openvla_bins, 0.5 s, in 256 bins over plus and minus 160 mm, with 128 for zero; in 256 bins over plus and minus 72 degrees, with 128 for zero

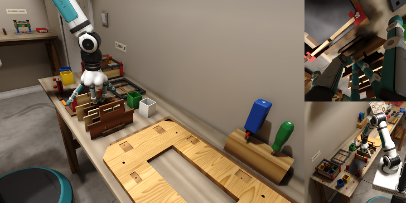R -244 -2 782, -6 86 50, 64 42 -64, 2, tips 0 -8 146, 107 -35 134, 6 7 146, -6 7 146, -106 -35 135. Base. Camera 484, 7 -86 -51

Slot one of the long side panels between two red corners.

129 111 118 128 128 128 35 128 128 129 125 129 131 128 128 128 128 128 128 130 129 130 128 128 128
